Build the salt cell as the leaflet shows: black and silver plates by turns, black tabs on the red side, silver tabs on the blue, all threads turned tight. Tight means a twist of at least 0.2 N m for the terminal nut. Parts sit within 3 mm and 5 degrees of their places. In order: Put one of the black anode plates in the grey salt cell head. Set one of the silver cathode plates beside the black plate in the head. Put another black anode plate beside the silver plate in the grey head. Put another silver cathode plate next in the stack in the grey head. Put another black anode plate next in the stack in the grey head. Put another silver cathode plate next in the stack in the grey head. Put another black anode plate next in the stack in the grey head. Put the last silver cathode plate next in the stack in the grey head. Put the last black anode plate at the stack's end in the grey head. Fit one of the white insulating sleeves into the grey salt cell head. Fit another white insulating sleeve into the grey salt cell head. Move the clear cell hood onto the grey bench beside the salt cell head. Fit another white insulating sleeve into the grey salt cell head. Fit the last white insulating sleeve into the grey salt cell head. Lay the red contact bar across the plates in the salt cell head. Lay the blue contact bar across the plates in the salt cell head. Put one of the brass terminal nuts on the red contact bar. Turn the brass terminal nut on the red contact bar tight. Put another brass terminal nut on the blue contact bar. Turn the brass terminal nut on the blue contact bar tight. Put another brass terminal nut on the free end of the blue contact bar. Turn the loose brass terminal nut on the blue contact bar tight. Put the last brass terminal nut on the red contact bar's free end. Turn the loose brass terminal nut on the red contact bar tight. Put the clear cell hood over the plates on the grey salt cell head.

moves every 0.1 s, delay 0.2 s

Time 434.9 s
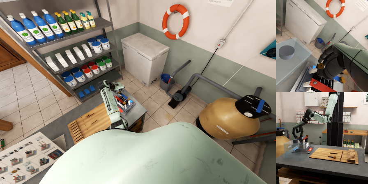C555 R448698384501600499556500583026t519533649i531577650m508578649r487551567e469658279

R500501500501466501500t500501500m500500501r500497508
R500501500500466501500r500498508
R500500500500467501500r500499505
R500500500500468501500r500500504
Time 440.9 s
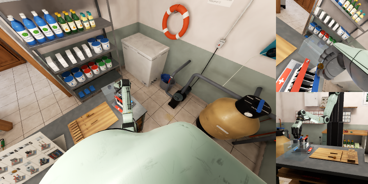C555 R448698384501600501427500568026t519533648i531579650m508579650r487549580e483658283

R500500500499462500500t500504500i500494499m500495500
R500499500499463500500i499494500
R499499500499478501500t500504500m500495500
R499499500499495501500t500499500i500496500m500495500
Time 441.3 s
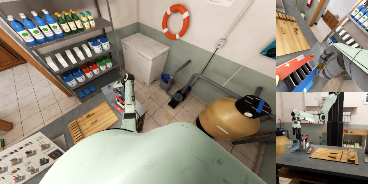C555 R449699383501600501403501525020t520536648i531575649m508575650r487549580e484652293

R500499499499503500500i500500499m500495500
R500500499499506500500t500506499i500497499m500498499
R500500499499518500500t502520494i498492497m499493496r500500497
R501500500500531500500t504532489i498485495m499488493r500500496
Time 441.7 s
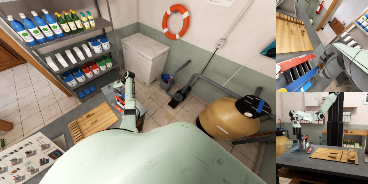C555 R448698384500600500402500518019t519535649i531573649m508572651r487549580e485649298

R500500499500537500500t505534486i497485494m499485492
R499500499501536500500t505532487i497484494r500500497
R498500500501534500500t506530488r500500497
R499499500500534500500i497484494r500500497
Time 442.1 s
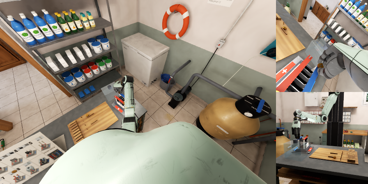C555 R449699383500600500423500564012t518540648i531571649m507571649r487549576e484657284

R499499500500533499500r500500497
R499500501501532499500r500501497
R499500500501531499500
R499499500500531500500t508531488r500501497
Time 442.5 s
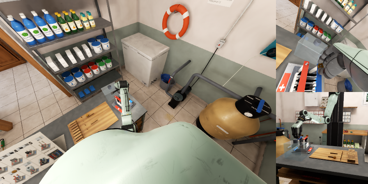C555 R449699383500600500463500593012t517539648i531570649m507571649r487549572e481661275

R499499501500532500500
R500500501500532499500
R500499501500533499500t510531488r500501498
R500499501500534499500
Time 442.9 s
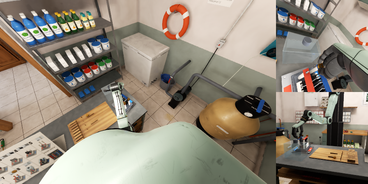C555 R448699383499600500511500599012t515540648i531570649m507571649r487550569e476662274

R500500500500534499500
R500500500500536499500t512530488i496485494m500485493r500501500
R501500500499538499500
R501499500499539500500
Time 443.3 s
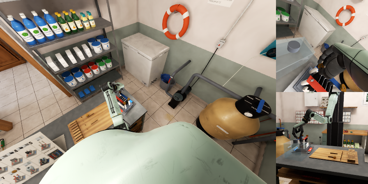C555 R448699383500600501560500580012t515540647i531569649m508572649r487551567e469658279

R501499499499539500500
R501500499499539500500t515531487m498483492
R501499499500535499500
R501499498500521499500
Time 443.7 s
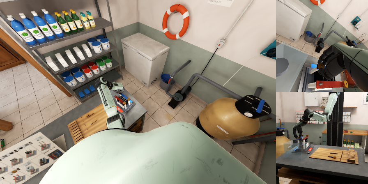C555 R448699384500600500594500534012t512540647i531568649m509574649r487552568e460648292

R502499497499508500500t519531488m499481492
hold
Rt521532487
R501499497500503501500
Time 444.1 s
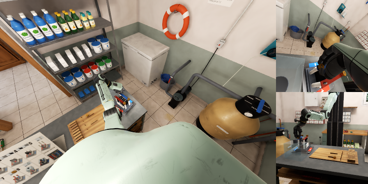C555 R449698384501600500599499516012t512539647i531568649m509573650r487552568e458643297

R499500500500513501500
R499500504500523501500i496480492m499491495
R499500505500527501500t514532487i496478491m499495497
R499500505500525501500
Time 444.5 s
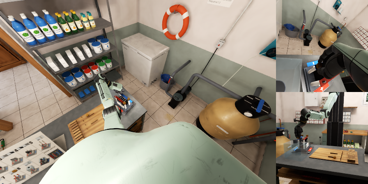C555 R448699383501600500600499503011t518539648i531573650m508565647r487552568e456641301

R500500504500514501500
R501499505501505501500t518531487
Ri496477491m500500501
hold
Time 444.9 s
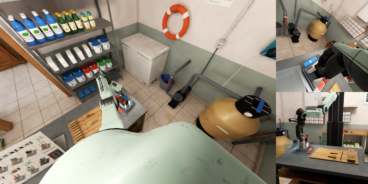C555 R449699383501600500597499474008t516541647i531574650m507561645r487552568e454630310

R501500506500499501500t513520494i498484495m500501501
R501500505501497501500t503505499i500496499m500500499
R502500505501496501500t500499500i501500500
R501500505501495501500m500501500
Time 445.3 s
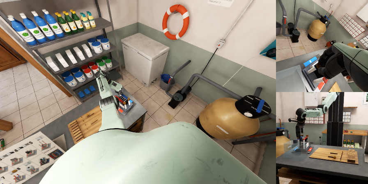C555 R448698383501600500597499476009t516540648i531574651m507561645r487552568e454630310

R501500506500492501500t501500500i500501500
R500500506500482501500t502500500i500501500m500503501
R500501505501473501500t502497499i499504499m500507501
R500501505501469500500t503494500i499506499m501516504r500498504
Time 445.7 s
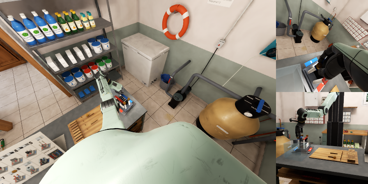C555 R449698383500600499600499491011t515538648i531576651m507560644r487552568e455635305

R500502504501466500500t504494501i499506499m502522507r500497507
R500502504501463501500t503497501i500502500m502525508r500497508
R500502502500461501500i501498500m502518505r500499507
R500501500501460500500t500501500m500502501r500500505
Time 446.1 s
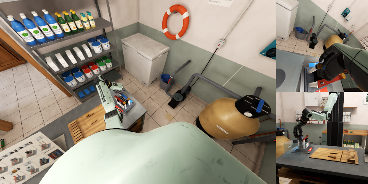C555 R448698383500600499594500533028t519532648i530582650m508577648r487549573e459646295

R500499499501460500500i500498500m499494499
R499499499501461501500t500503500i500499500m499496499r500500502
R499500500501463501500t500504500i500496500m500496499
R500501501501465501500i500495500m500495500
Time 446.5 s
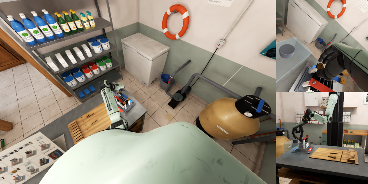C555 R448698384501600499554500584028t519533648i531579650m508582650r487549579e470658279

R501500501501467501500t500503500i500495500m500495500
R500499500501480501500t500503500i500495500m500495500
R500498500501495501500t500499500i500495500m500495500
R499499500501503500500t500498500i499500500m500495500
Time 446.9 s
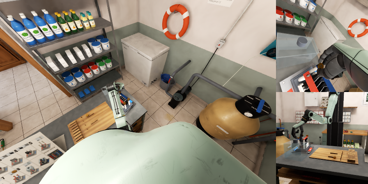C555 R448699383501600499513501599020t519536649i531574650m508577650r487548580e476661274

R499500500500506500500i499501500m500495500
R500500500500515500500m500498500
R500500500500527500500t501511497i499492498m500495497r500500499
R499500499500534500500t502524493i498486496m499490495r500500496
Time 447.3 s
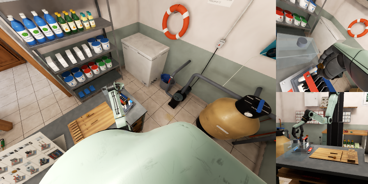C555 R449698383500600500526500597020t519535649i530574650m508572650r487548580e474661275

R499499500500537500500t504534487i498481493m499485492
R499499500500538499500t506532488r500500496
R499499500500538499500t508532488m499484493r500500497
R500498501500528500500t510531488i496484494r500500497
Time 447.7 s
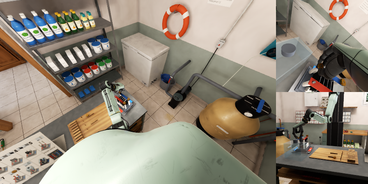C555 R449699383500600500567500574013t515539647i532571650m508571649r487548576e469658280

R500498501500513500500t512530488r500500497
Rr500501497
hold
R501499499t512528490r500501497
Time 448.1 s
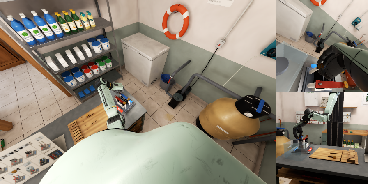C555 R448699383500600501588500548011t514540647i532569649m507572649r487549572e462651288

Rt506514496i498493498m500492497r500500499
Rt499500500i500499500m500499500r500499501
Rt499500500i500501500m500501500
Rt500499500
Ri499501499m500501499r500500501
Rt500499499i500501499m500501499
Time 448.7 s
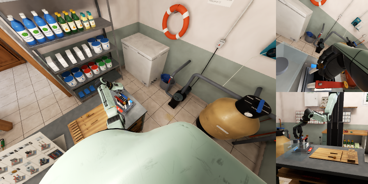C555 R448698383500600501587500548014t513538648i533570650m508573650r487549571e462651288

Rt501496500i500506500m500505500r500500501
Rt504492500i500511500m500508500r500500504
Rt505493501i499512500m500506501r500500506
Rt504497501i498505500r500500506
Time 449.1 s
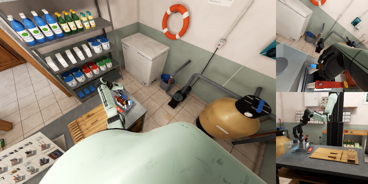C555 R449698383500600500588500548021t514535647i533574649m508576649r487549572e462651288

hold
Rm501500500r500500502
Rt501501500
Rr500500501
